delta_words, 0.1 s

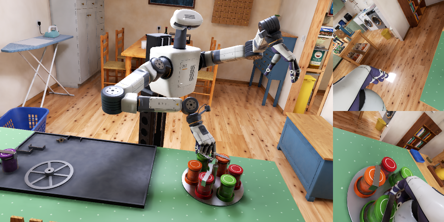R 215 599 886, 2 100 -2, 64 -2 -77, 39, tips 14 10 124, 15 84 125, 6 45 63, -10 43 56, -22 42 51. L 521 268 1044, 0 100 0, -75 0 66, 96, tips 15 12 123, 21 -106 124, 4 -106 125, -13 -107 122, -28 -104 102. Base. Camera 684, 4 42 91, 100 -9 0

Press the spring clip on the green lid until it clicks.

R left 1 down 9 away 1 tipaway 1 tipleft 1 close 15t504538492i504463491m500500500r500500500l501499501 L right 1 down 2 near 4 tipaway 0 B500500500
